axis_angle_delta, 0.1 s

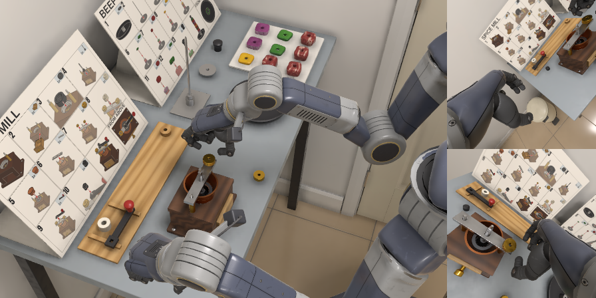R 536 6 130, -2 4 -100, 100 6 -2, 22, tips 16 21 106, 16 73 108, 6 43 74, -10 40 66, -21 39 59. L 474 348 214, 0 0 -100, -94 34 0, 52, tips 15 -13 124, 23 -80 126, 6 -80 125, -10 -40 66, -22 -39 60. Base. Camera 192 744 1127, 25 -59 -77, -92 -38 -1

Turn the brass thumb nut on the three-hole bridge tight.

right position: -0.4 0.4 0.0; rotation: 0.58 0.25 0.78 7.1; gripper: 2.3; thumb: 0.0 0.0 0.0; index: 0.1 0.0 0.0; middle: 0.0 0.0 0.0; ring: 0.0 0.0 0.0; little: 0.1 0.0 -0.1
left position: 0.0 0.4 -0.1; rotation: -0.94 0.01 0.33 0.2; thumb: 0.0 0.0 0.0; middle: 0.0 0.0 0.0; ring: 0.0 0.0 0.0; little: 0.0 0.0 0.0
